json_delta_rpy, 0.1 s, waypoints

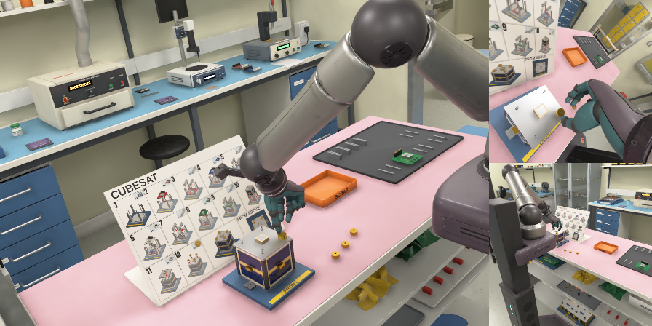R 463 239 1018, 1 0 -100, 45 -89 0, 28, tips 15 25 125, 24 68 125, 6 69 125, -10 40 66, -22 39 59. Base. Camera -223 833 1585, 73 -55 -41, -64 -75 -14

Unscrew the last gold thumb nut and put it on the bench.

{"arm": {"position": {"x": 1.9, "y": 1.5, "z": -1.4}, "rotation": {"roll": -0.5, "pitch": 0.5, "yaw": -39.1}, "thumb": {"thumb_x": 0.2, "thumb_y": 0.1, "thumb_z": 0.0}, "index": {"index_x": 0.0, "index_y": 0.7, "index_z": 0.1}, "middle": {"middle_x": 0.2, "middle_y": 0.2, "middle_z": 0.1}, "ring": {"ring_x": 0.0, "ring_y": 0.1, "ring_z": -0.2}, "little": {"little_x": 0.2, "little_y": 0.0, "little_z": 0.0}}, "base": {"forward": -0.6, "left": -0.1, "turn_left": 0.0}}
